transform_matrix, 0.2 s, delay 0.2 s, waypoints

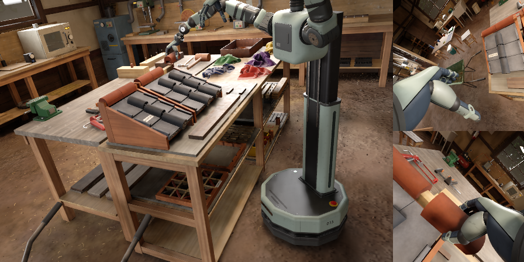R 549 -637 1084, 11 9 -99, 75 -66 2, 49, tips 13 7 105, 18 68 105, 3 68 105, -11 68 102. L 519 118 1357, 0 0 -100, -100 0 0, 81, tips 13 10 103, 18 -89 104, 3 -89 105, -11 -90 102. Base. Camera 957 1302 1516, -22 -87 -44, -94 31 -14
right matrix: 0.655 0.748 0.106 0.549 0.743 -0.663 0.093 -0.637 0.140 0.018 -0.990 1.084; gripper: 0.049; thumb: 0.013 0.007 0.105; index: 0.018 0.068 0.105; middle: 0.003 0.068 0.105; ring: -0.011 0.068 0.102
left matrix: 0.000 -1.000 -0.001 0.519 -1.000 0.000 0.001 0.118 -0.001 0.001 -1.000 1.357; gripper: 0.081; thumb: 0.013 0.010 0.103; index: 0.018 -0.089 0.104; middle: 0.003 -0.089 0.105; ring: -0.011 -0.090 0.102
base: 0.000 0.000 0.000

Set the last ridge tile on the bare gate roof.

right matrix: 0.678 0.727 0.109 0.603 0.717 -0.687 0.118 -0.634 0.161 -0.002 -0.987 1.086; gripper: 0.034; thumb: 0.015 0.049 0.092; index: 0.017 0.043 0.099; middle: 0.003 0.054 0.102; ring: -0.011 0.063 0.101
left matrix: 0.000 -1.000 0.000 0.519 -1.000 0.000 0.000 0.117 0.000 0.000 -1.000 1.357
